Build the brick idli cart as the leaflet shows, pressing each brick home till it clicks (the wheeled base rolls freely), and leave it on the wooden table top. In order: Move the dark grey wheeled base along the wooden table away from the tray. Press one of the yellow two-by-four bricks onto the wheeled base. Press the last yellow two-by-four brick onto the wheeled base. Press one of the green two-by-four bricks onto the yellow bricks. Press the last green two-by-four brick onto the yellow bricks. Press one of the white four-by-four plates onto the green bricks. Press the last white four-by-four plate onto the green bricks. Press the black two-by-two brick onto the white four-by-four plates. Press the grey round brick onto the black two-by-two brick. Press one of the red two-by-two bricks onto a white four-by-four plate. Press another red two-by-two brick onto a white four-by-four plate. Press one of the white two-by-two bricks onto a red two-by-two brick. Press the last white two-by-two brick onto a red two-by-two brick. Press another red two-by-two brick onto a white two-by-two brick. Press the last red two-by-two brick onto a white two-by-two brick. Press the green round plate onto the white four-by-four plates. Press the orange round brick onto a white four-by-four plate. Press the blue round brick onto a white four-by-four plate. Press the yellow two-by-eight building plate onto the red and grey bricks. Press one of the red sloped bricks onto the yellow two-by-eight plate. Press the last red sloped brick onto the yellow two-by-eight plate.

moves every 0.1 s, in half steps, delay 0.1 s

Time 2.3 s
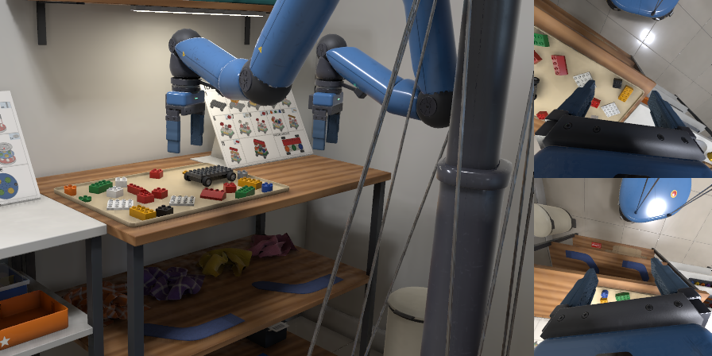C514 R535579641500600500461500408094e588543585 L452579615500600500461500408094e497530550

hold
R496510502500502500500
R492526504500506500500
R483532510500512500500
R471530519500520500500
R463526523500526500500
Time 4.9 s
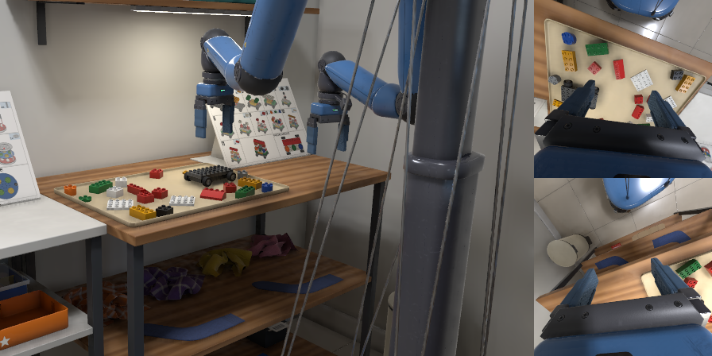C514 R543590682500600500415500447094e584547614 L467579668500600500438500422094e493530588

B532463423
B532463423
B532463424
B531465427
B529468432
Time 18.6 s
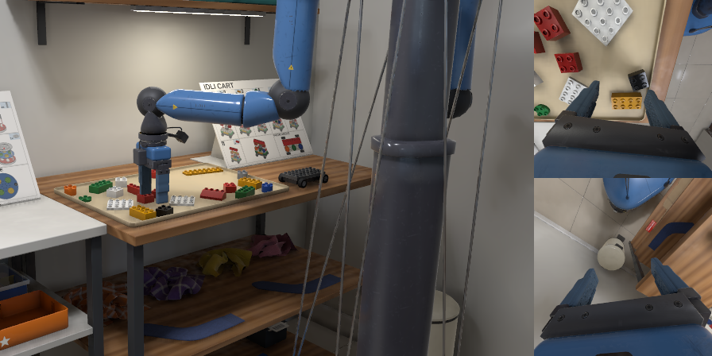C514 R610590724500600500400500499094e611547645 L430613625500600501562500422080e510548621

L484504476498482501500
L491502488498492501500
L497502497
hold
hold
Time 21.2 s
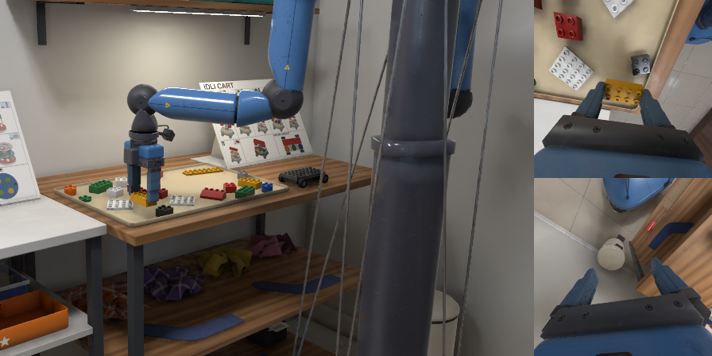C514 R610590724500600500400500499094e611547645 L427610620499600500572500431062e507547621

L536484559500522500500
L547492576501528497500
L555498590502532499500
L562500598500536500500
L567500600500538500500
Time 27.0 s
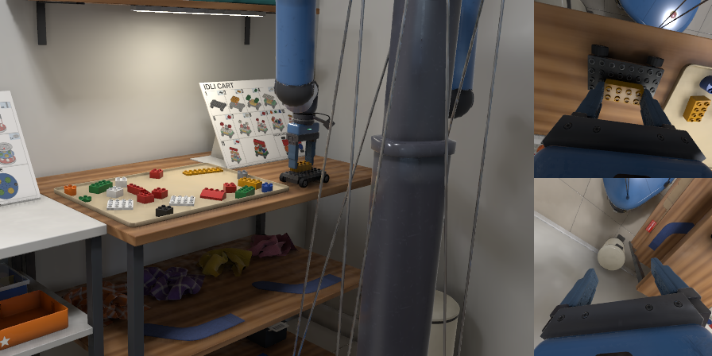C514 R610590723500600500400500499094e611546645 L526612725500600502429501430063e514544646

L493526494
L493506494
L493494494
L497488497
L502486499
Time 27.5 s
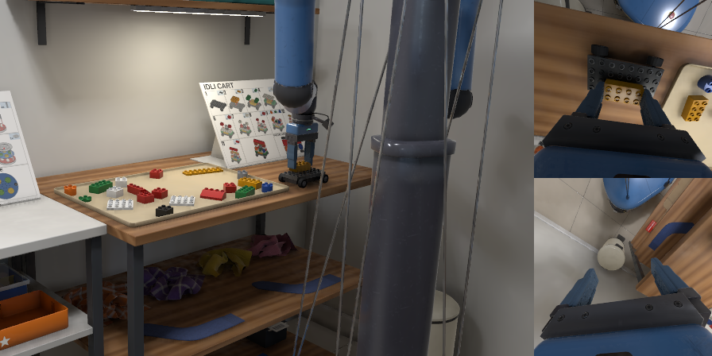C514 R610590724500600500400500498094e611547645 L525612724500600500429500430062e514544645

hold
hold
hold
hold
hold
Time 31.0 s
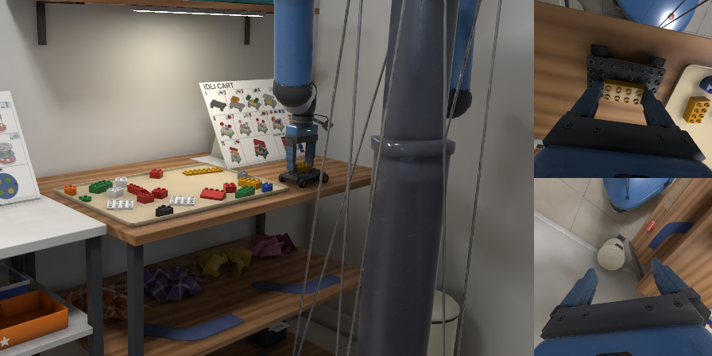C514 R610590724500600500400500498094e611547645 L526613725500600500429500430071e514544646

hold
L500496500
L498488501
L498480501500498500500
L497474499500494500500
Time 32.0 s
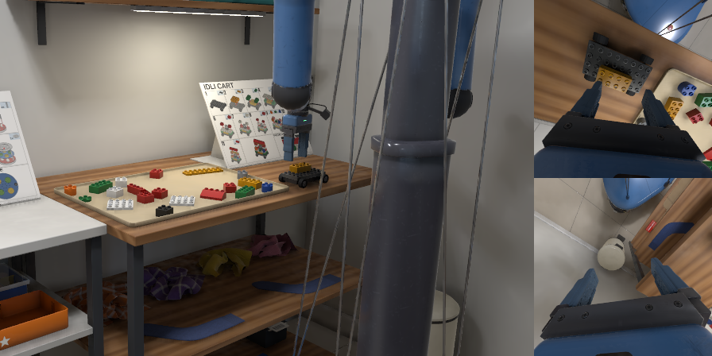C514 R610590724500600500400500498094e611547645 L520605721500600500450500413071e513545642

L435512455500410500500
L427520451500400500500
L426524449500398500500
L426526449500398500500
L435524455498408501500
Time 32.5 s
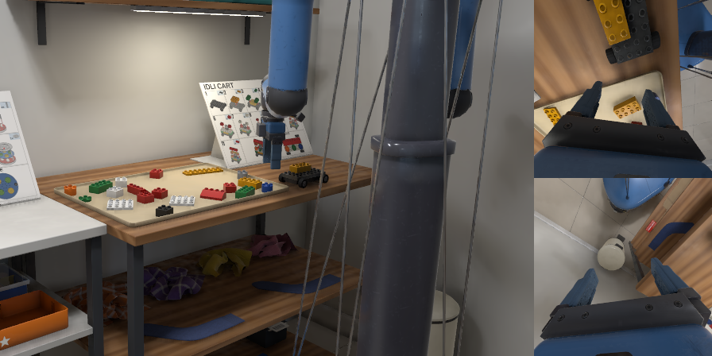C514 R610590724500600500400500499094e611547645 L501609708501600500537500407071e509547630

L447522463499424503500
L459516473501442502500
L470510479500458500500
L482504488500476500500
L491502495499488503500
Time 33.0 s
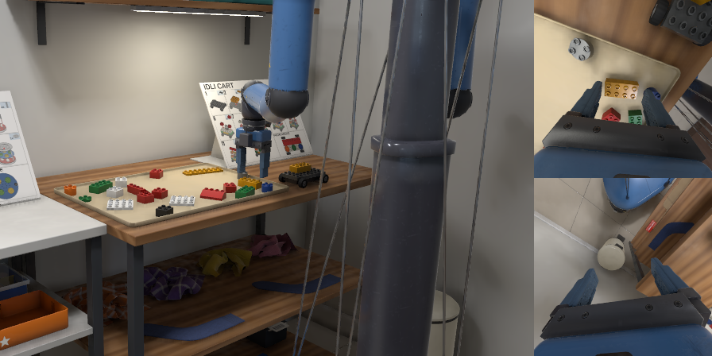C514 R610590724500600500400500499094e611547645 L489614700501600500582499443071e510548623

hold
L500500500500500500500
hold
hold
hold
L500510500
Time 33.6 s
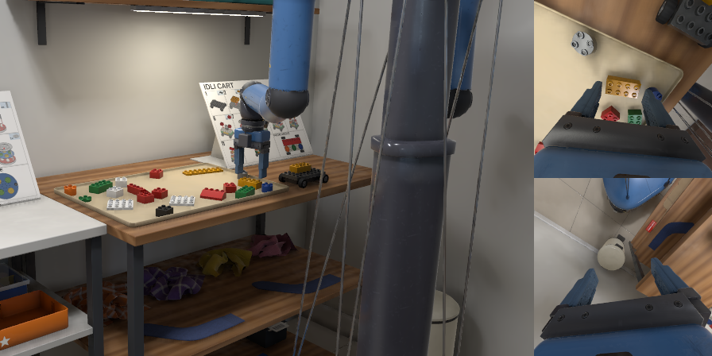C514 R610590724500600500400500498094e611547645 L489614699500600500584500446071e510548622

L499522498
L499526498
L500526500
L500518500
L500510500500500500460
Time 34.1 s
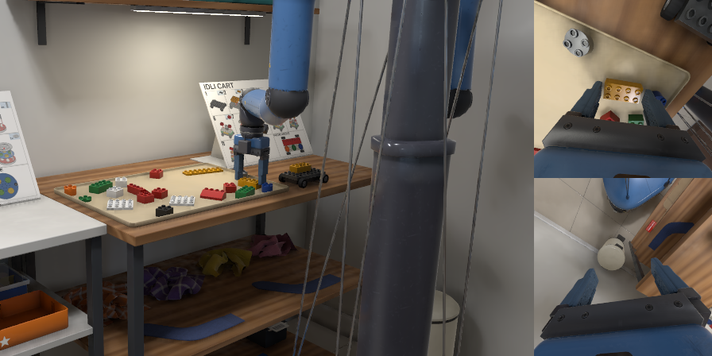C514 R610590724500600500400500499094e611547645 L489619699500600500584500446071e509548623

L498504501500500500460
L500500500500500500460
L500500500500500500460
L500498500500500500490
L500488500500500500490
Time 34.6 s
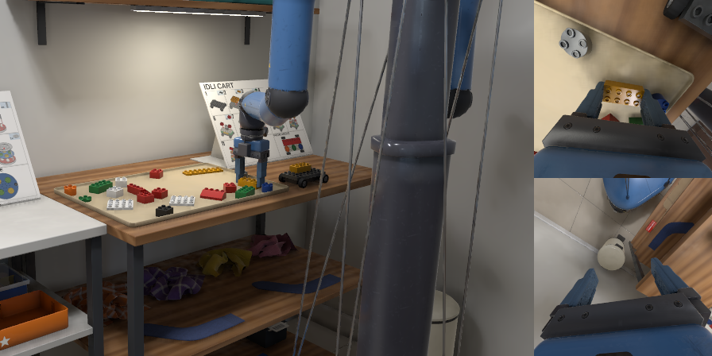C514 R610590724500600500400500499094e611547645 L489621699500600500584500446063e509547623

L502478499500502500490
L505468502500506500500
L510460505500512500500
L523458510500526500500
L538460515500544500500
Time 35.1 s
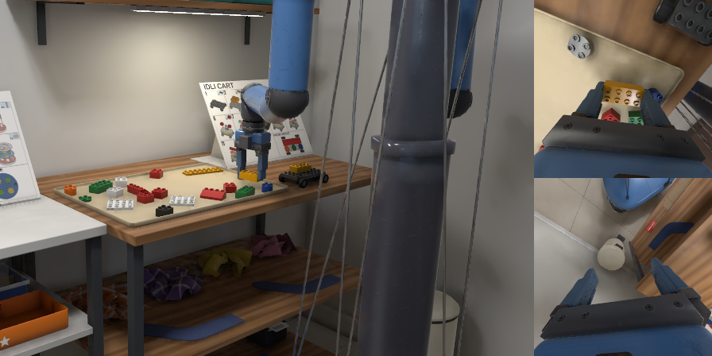C514 R610590724500600500400500499094e611547645 L490614700500600500581500442062e510548623

L554464522500562500500
L565470528500576500500
L576476535499590498500
L585482536499598498500
L587484537499602498500
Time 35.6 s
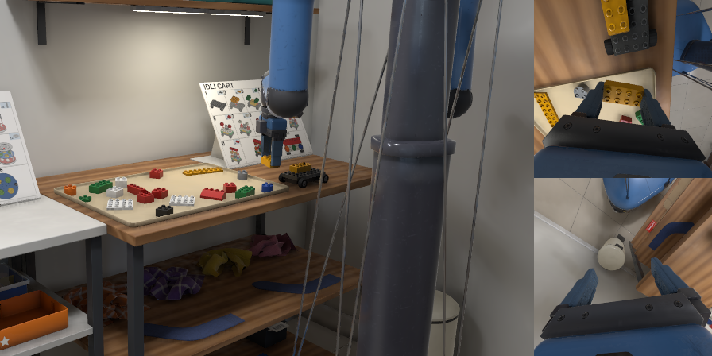C514 R610590724500600500400500499094e611547645 L505605706500600500531500405062e510547626

L585488536500600500500
L575496533500590500500
L565506528499576498500
L549516522499558498500
L536524514499542498500
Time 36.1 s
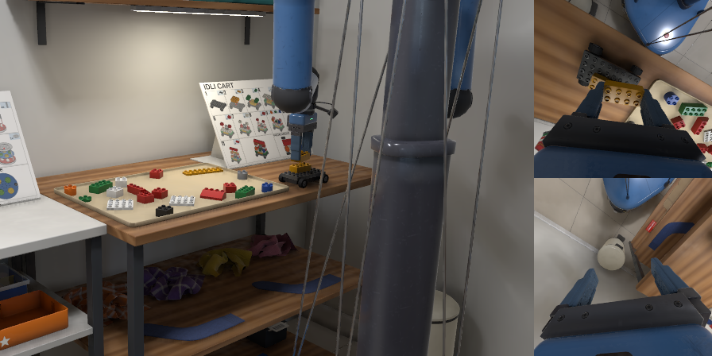C514 R610590724500600500400500498094e611547645 L527603715499600500447499415062e513546637

L521526509502526499500
L510524505502514499500
L504518500
L502514499
L500508500
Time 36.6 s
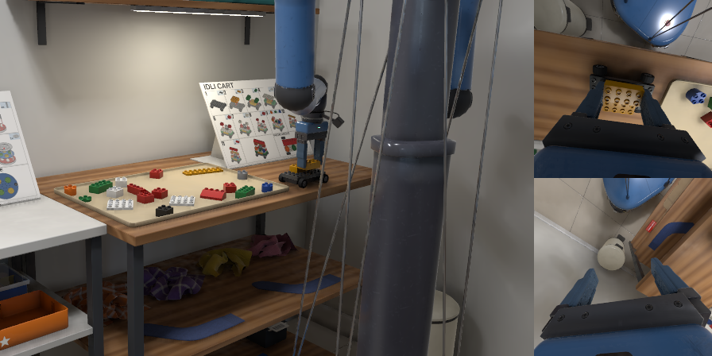C514 R610590724500600500400500498094e611547645 L532610718500600500429500430062e515545640

hold
hold
hold
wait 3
L498502501
L497506503
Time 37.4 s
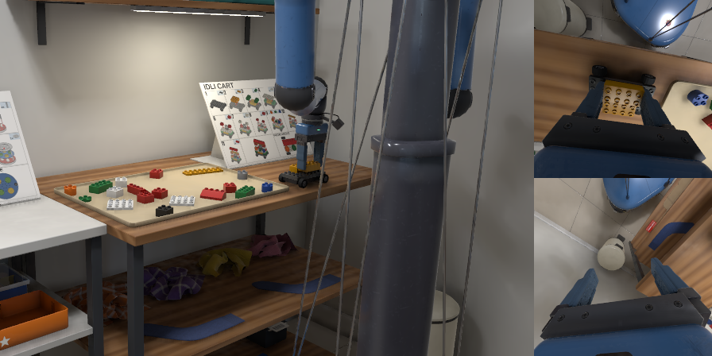C514 R610590724500600500400500499094e611547645 L532611718500600500429500430062e515545640

L497508503
L498506501
L500506500
L500506500
L498504501
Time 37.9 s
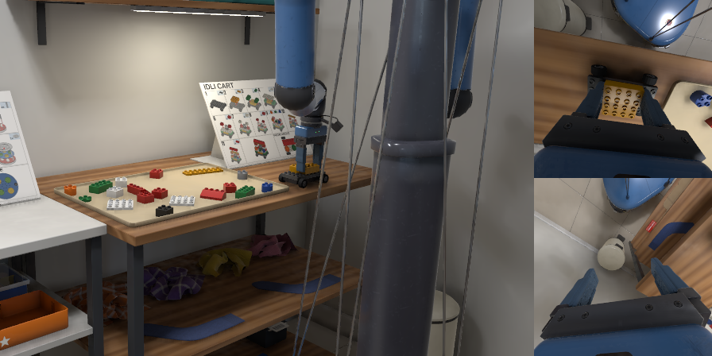C514 R610590724500600500400500499094e611547645 L532613718500600500429500430062e515545641

hold
L496502501
L497504503
L498506501
L500508500
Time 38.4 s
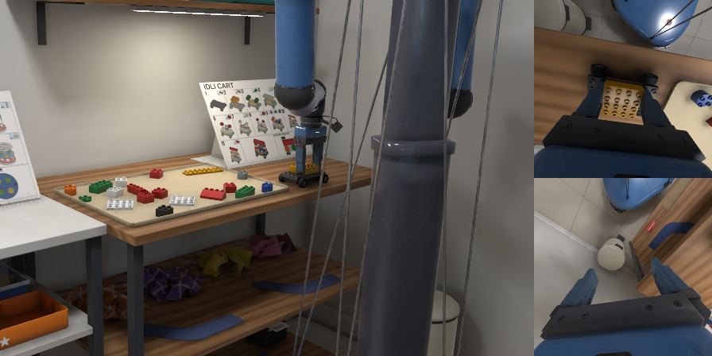C514 R610590724500600500400500499094e611547645 L532613719500600500429500430062e515545641

L499514498
L499520498
L499528496
L497532497
L496530495
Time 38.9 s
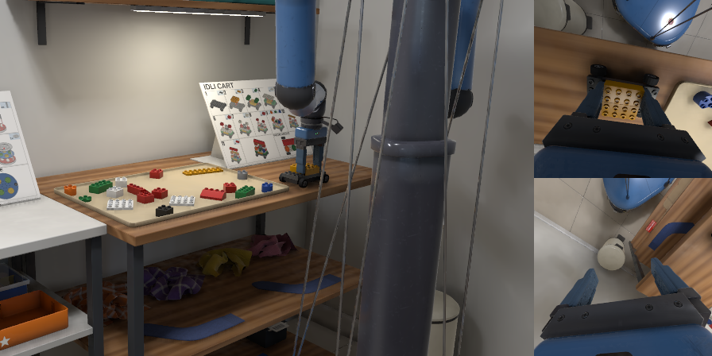C514 R610590723500600500400500498094e611546645 L532614719500600501429500430063e515545642

hold
hold
hold
L496514495
L496502495498500501510
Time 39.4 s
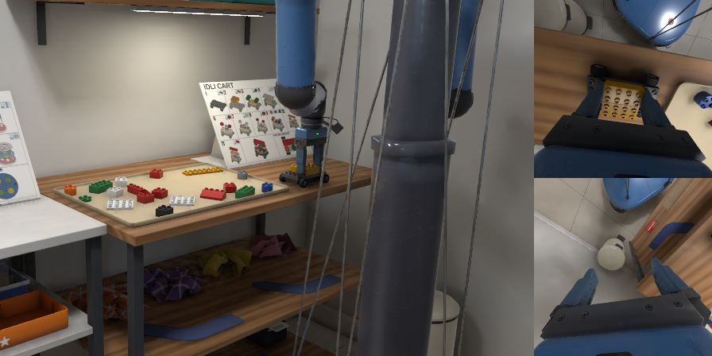C514 R610590723500600500400500499094e611546645 L532614719500600501429501430062e515545642

L499500496498500501509
L499500498
hold
hold
hold
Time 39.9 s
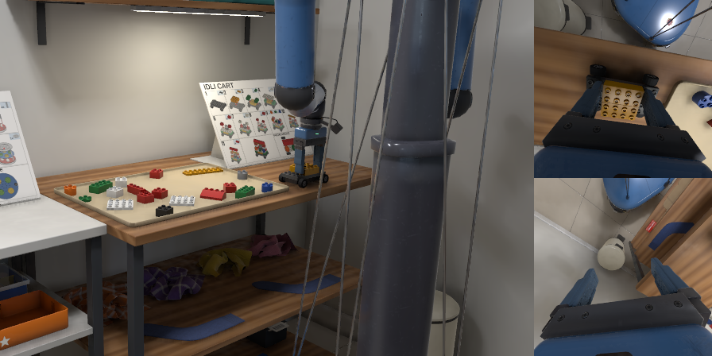C514 R610590724500600500400500498094e611547645 L532614719500600500429500430071e515545641

hold
hold
L500496500
L500488500
L499480498
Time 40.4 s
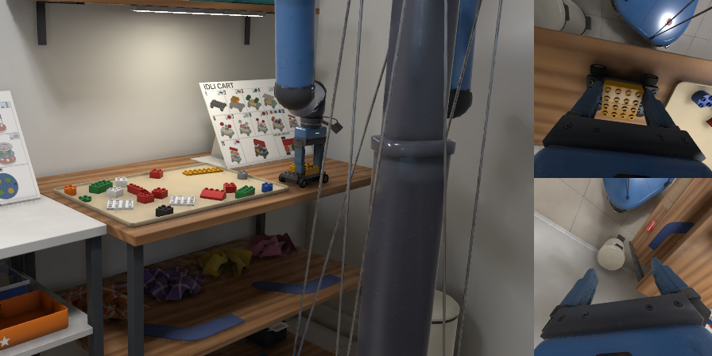C514 R610590724500600500400500498094e611547645 L532613719500600500429500430071e515545641

L495470493
L488462485500498500500
L473462474500492500500
L459468460500488500500
L446480444500486500500
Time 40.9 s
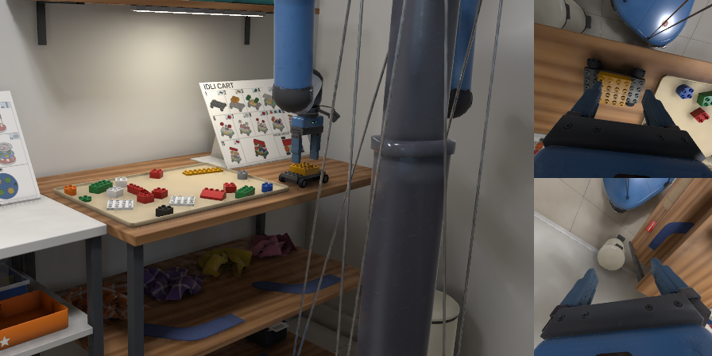C514 R610590724500600500400500498094e611547645 L527604714500600500432500427071e513546637

L433494434500484500508
L423510423500480500500
L418524416498478501500
L414532413498478501500
L416534417501478502500
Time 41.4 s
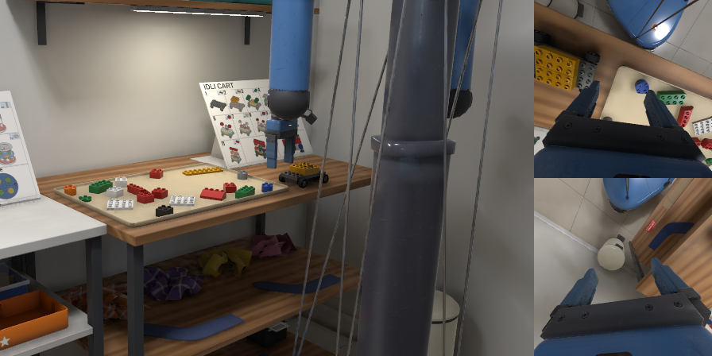C514 R610590724500600500400500498094e611547645 L507606694501600500446500416079e510547617

L423532423501480502500
L433528432498482501500
L447522446498486501500
L461516460501490502500
L473508476501494502500
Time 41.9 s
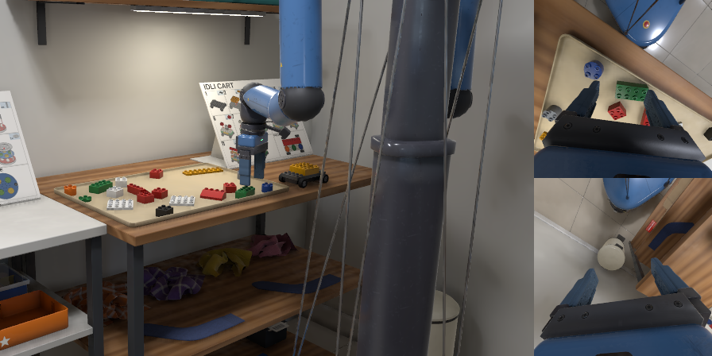C514 R610590724500600500400500499094e611547645 L489613676501600500461500408079e517545602

L485502489499496503500
L493502494
hold
L500500500500500500500
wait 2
L500508500
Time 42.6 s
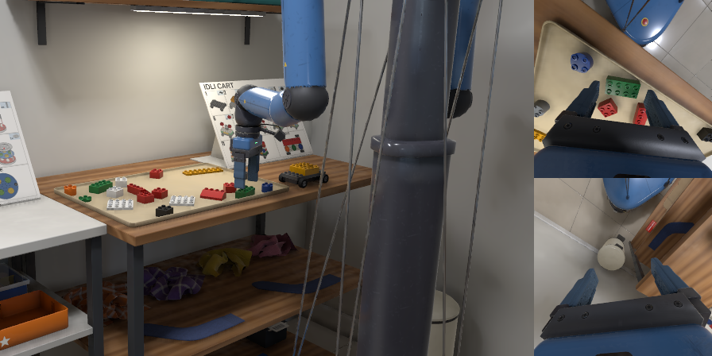C514 R610590724500600500400500498094e611547645 L486614673500600500463500407079e519545601

L500518500500498500500
L500522500
L500520500
L500514500
L500508500500500500460
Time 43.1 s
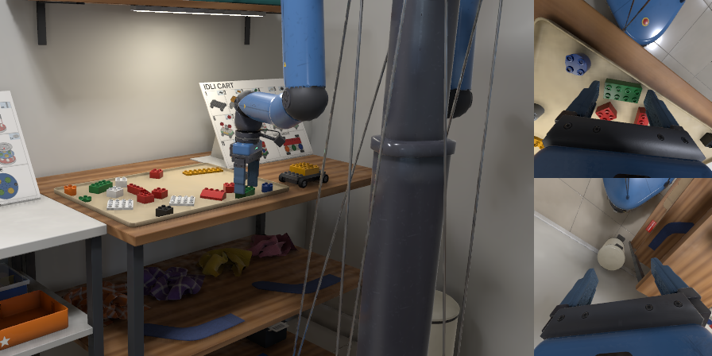C514 R610590724500600500400500499094e611547645 L486618673500600500464500407079e519545602

L500504500500500500460
L500500500500500500460
L500500500500500500460
L500500500500500500490
L500500500500500500490
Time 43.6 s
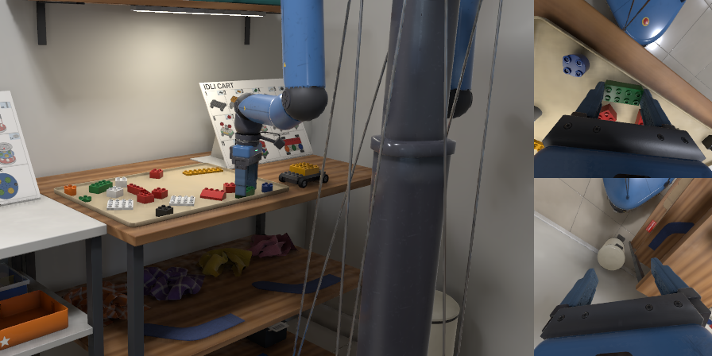C514 R610590724500600500400500499094e611547645 L486620673500600500464500407063e518545602

L500498500500500500490
L501488502500502500500
L503476503500506500500
L511466513500518500500
L520462522500534500500
L529464536500554500500
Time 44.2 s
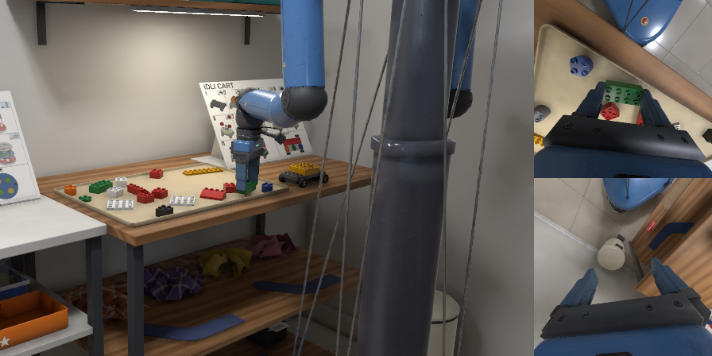C514 R610590724500600500400500498094e611547645 L487615675500600500458500409062e518545602

L538468547500570500500
L548476556499584498500
L553484565499596498500
L557494570499602498500
L560500571501604497500
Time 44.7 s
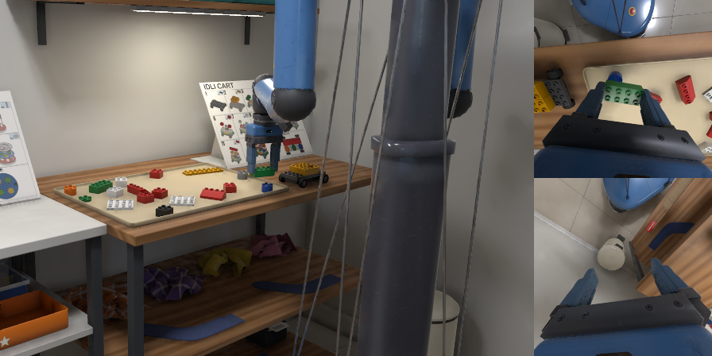C514 R610590724500600500400500499094e611547645 L499607688499600500409499458062e512547609

L559502569502604499500
L555502564502598499500
L548502556500584500500
L537504546500568500500
L528504532499550498500
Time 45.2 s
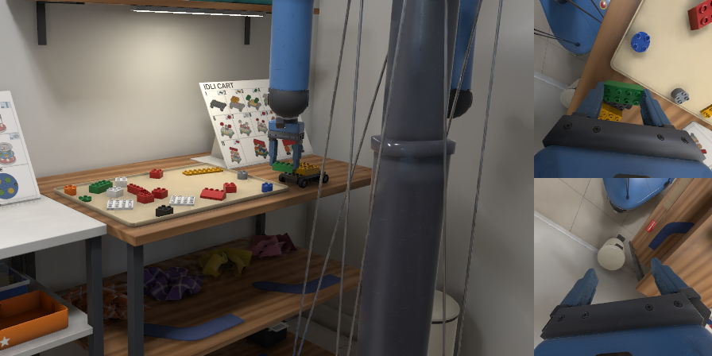C514 R610590724500600500400500499094e611547645 L514608706499600500412500547062e510547626

L519504521499534498500
L509504512502518499500
L504504505502508499500
hold
hold
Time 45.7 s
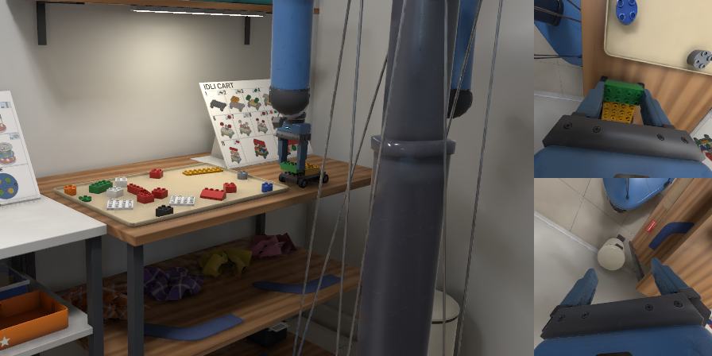C514 R610590724500600500400500498094e611547645 L519609712500600500429500571062e511547632

hold
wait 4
L501502504
L506506509
L506508509
L503508503
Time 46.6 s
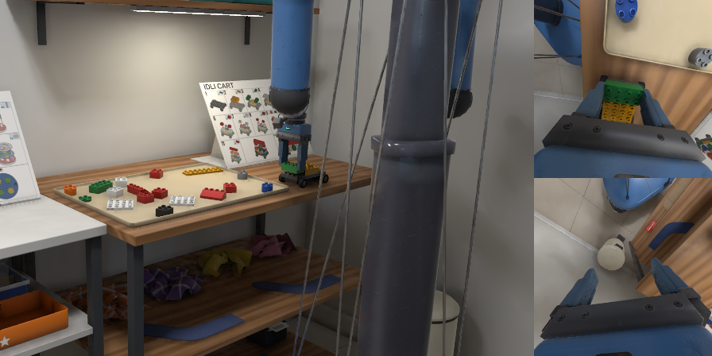C514 R610590724500600500400500499094e611547645 L519610713500600500429500571062e511547633

L503506501
L500504500
L499502498
L501502497
L503502497
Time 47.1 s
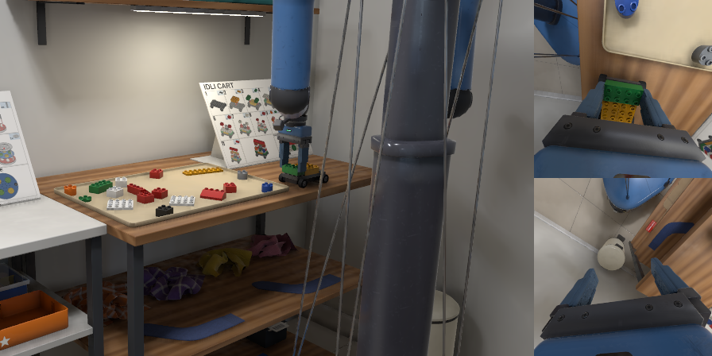C514 R610590724500600500400500499094e611547645 L520612713500600500429500571062e511547634

L503502497
L501504497
L500508500
L500514500
L497520499
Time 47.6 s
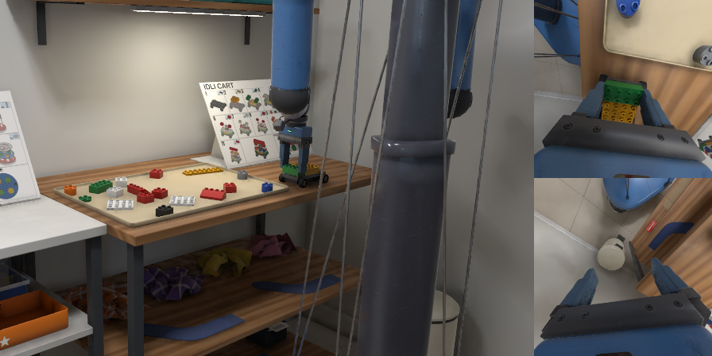C514 R610590724500600500400500498094e611547645 L520612713500600500429500571062e511547633

L497528497
L497530499
L497530497
hold
hold
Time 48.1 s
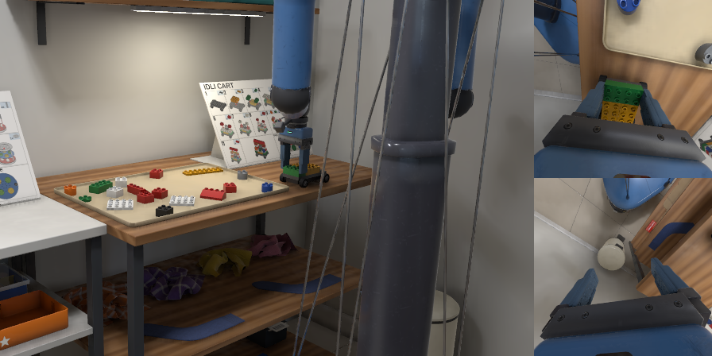C514 R610590723500600500400500499094e611546645 L521613713501600501429500571062e512546634

hold
L494514496
L493502494496502501510
L497500497498502501509
L500498500
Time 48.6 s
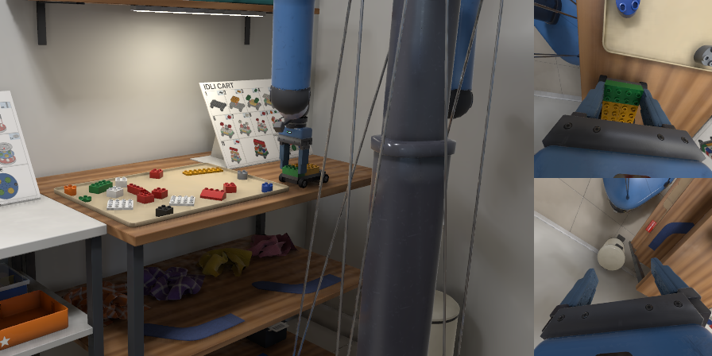C514 R610590723500600500400500498094e611547645 L520613713500600500430500571062e511547633

hold
hold
L500500500
hold
hold
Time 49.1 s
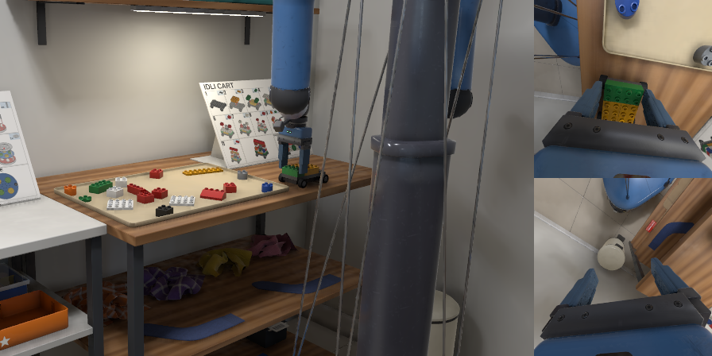C514 R610590724500600500400500499094e611547645 L520612713500600500430500571071e511547633

L500498500
L500488500
L499478498500498500500
L490474497500496500500
L478474494500492500500
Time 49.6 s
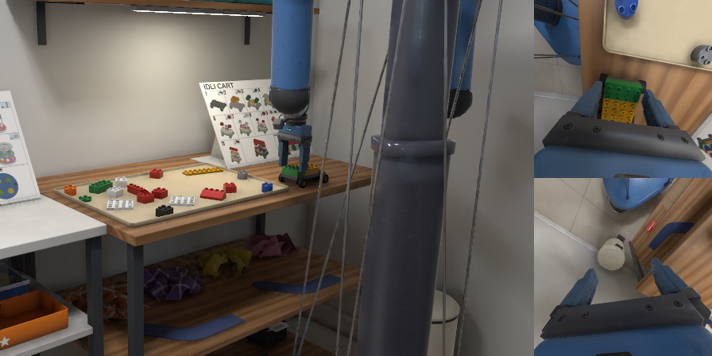C514 R610590724500600500400500499094e611547645 L520610713500600500430500571071e511547633

L458476486500482500500
L439478481500474500500
L418484476500466500500
L400492470498458501500
L388498466498452501500
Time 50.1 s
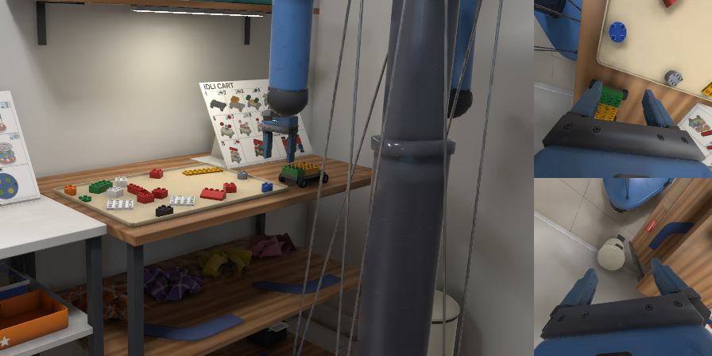C514 R610590724500600500400500498094e611547645 L506604709500600501417500556071e510547629

L381500465501450502500
L378502464501448502500
L376502463498448501500
L377502465498448501500
L377504465499448503500
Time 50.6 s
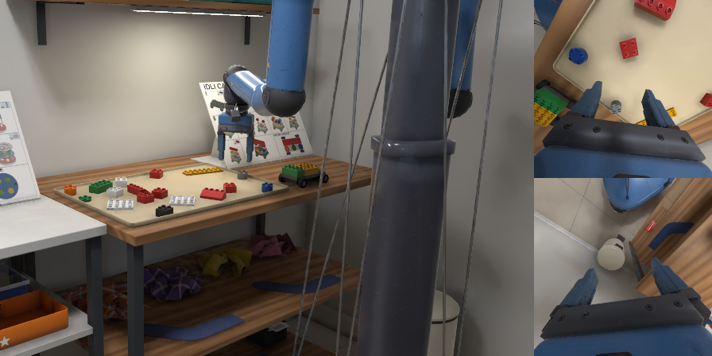C514 R610590724500600500400500499094e611547645 L474604699501600500401501512071e507547627

L377504465499448503500
L376504463501448502500
L374504463501448502500
L375506465499448503500
L375504465498448501500
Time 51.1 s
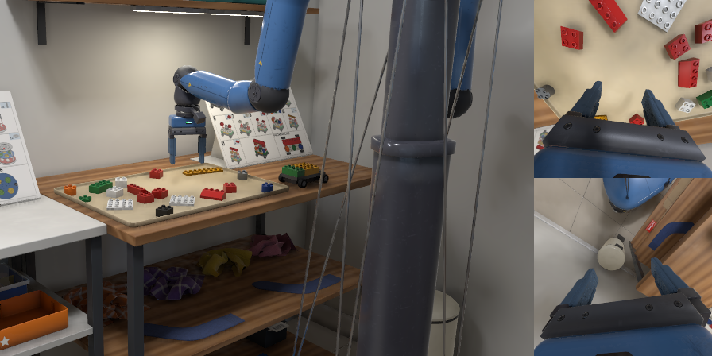C514 R610590724500600500400500498094e611547645 L440605689501600501407501463071e497546633

L375504465498448501500
L375504465499448503500
L377502465501448502500
L386500467501452502500
L400500470499458503500
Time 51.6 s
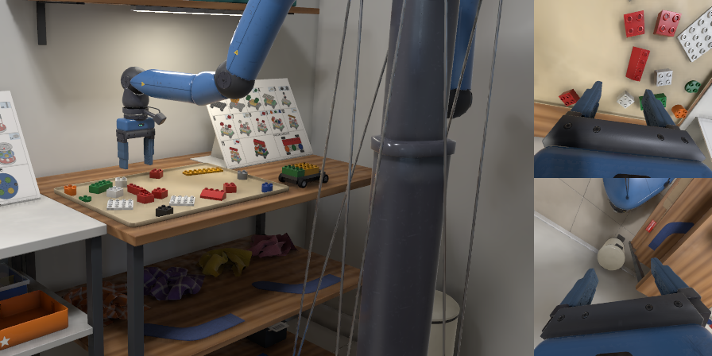C514 R610590724500600500400500499094e611547645 L407606680501600500435501424071e475538640

L422498477498468501500
L442498484500476500500
L461498489501484502500
L479498495501490502500
L490500497
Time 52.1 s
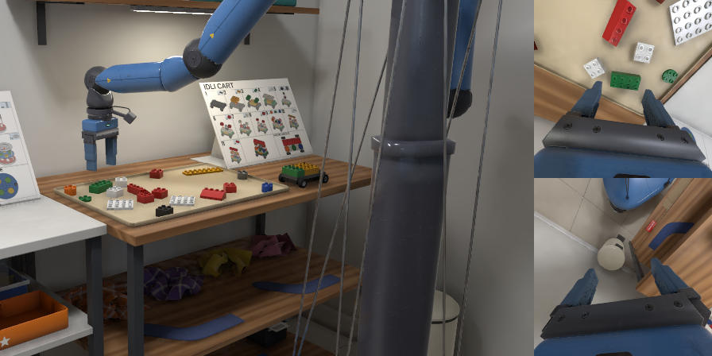C514 R610590724500600500400500498094e611547645 L387606674500600500460500409071e458528643

hold
hold
hold
R500504500 L500504500
R500518500e500518500 L500516500e501518502
R500532500e500534500 L500530500e502536499
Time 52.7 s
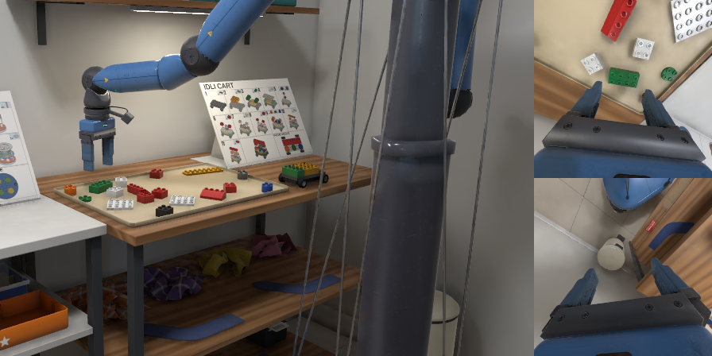C514 R610591724500600500400500498094e611547645 L386607673500600500461500408071e457527643

R500534500e500540500 L503536501e502542499
R500526500e500530500 L501526502e500530500
Re500514500 L500512500e500514500
hold
hold
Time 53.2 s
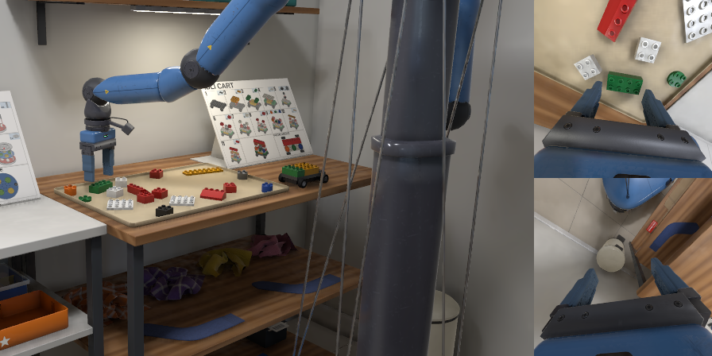C514 R610598724500600500400500498094e611554645 L386614674500600500461500408071e457535643

hold
hold
L499510498
L501522497
L501526497
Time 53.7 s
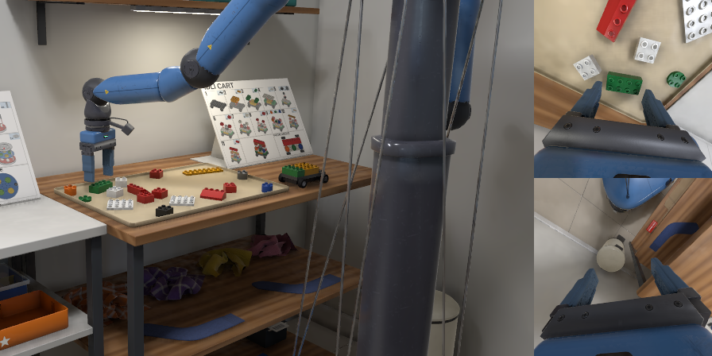C514 R610598724500600500400500499094e611554645 L386615673500600500461500408071e457534643

L499526498
L499520498
L500510500500500500460
L500502500500500500460
L500500500500500500460
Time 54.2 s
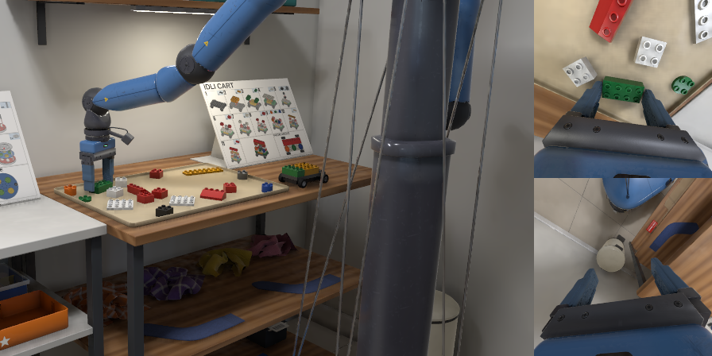C514 R610598724500600500400500499094e611554645 L386621673500600500461500408071e454532644

hold
L502500499500500500460
L502500499500500500490
L500498500500500500490
L500488500500500500490
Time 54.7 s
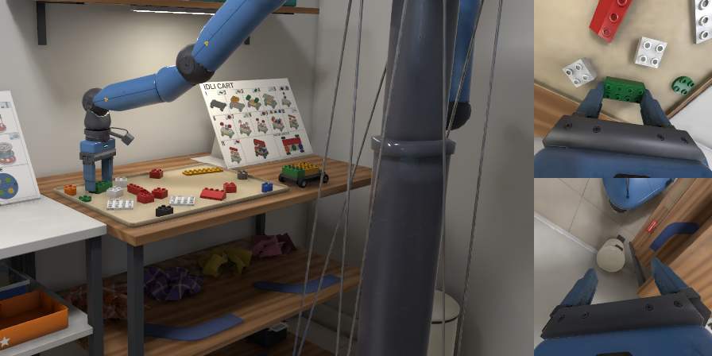C514 R610598724500600500400500499094e611554645 L386621673500600500461500408062e454532644

L500476500
L502468499
L503462501
L516464507500504500500
L533466513500512500500
